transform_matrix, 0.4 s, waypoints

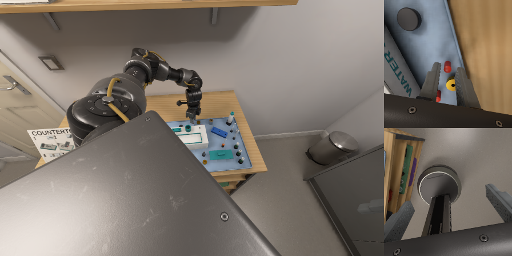R 408 -206 393, 0 0 -100, 0 -100 0, 110. L 455 499 40, 0 0 -100, 89 46 0, 23. Base. Head 52 54. Camera 95 58 733, 37 46 -81, 78 -62 0
right matrix: 1.000 -0.002 0.001 0.408 -0.002 -1.000 0.000 -0.206 0.001 0.000 -1.000 0.393; gripper: 0.110
left matrix: -0.456 0.890 -0.003 0.455 0.890 0.456 -0.003 0.499 -0.001 -0.004 -1.000 0.040; gripper: 0.023
base: 0.000 0.000 0.000
head: 0.899 0.940

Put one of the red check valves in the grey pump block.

right matrix: 1.000 -0.002 0.000 0.408 -0.002 -1.000 0.000 -0.206 0.000 0.000 -1.000 0.393
left matrix: -0.456 0.890 -0.002 0.455 0.890 0.456 -0.002 0.499 -0.001 -0.003 -1.000 0.031
head: 0.898 0.940
